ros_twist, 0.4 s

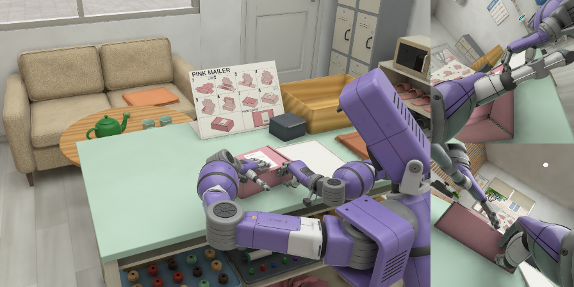R 565 13 864, 71 1 -70, 70 0 71, 18, tips 15 30 124, 20 63 125, 4 63 126, -12 63 122. L 597 130 858, 9 -25 -96, -32 91 -26, 96, tips 122 -1 31, 26 -142 99, 4 -150 106, -20 -143 99. Base. Camera -353 847 1679, 75 -45 -48, -52 -85 -1

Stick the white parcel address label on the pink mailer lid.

right_twist: {linear: {x: 0.000, y: 0.000, z: 0.000}, angular: {x: 0.00, y: 0.00, z: 0.00}}
right_gripper: {position: 0.020}
right_thumb: {thumb_x: 0.000, thumb_y: 0.000, thumb_z: 0.000}
right_index: {index_x: 0.000, index_y: 0.000, index_z: 0.000}
right_middle: {middle_x: 0.000, middle_y: 0.000, middle_z: 0.000}
right_ring: {ring_x: 0.000, ring_y: 0.000, ring_z: 0.000}
left_twist: {linear: {x: -0.031, y: 0.000, z: 0.052}, angular: {x: 0.00, y: 0.00, z: 0.00}}
left_gripper: {position: 0.096}
left_thumb: {thumb_x: 0.000, thumb_y: 0.000, thumb_z: 0.000}
left_index: {index_x: 0.000, index_y: 0.000, index_z: 0.000}
left_middle: {middle_x: -0.002, middle_y: -0.018, middle_z: -0.015}
left_ring: {ring_x: 0.000, ring_y: 0.000, ring_z: 0.000}
cmd_vel: {linear: {x: 0.000, y: 0.000}, angular: {z: 0.000}}
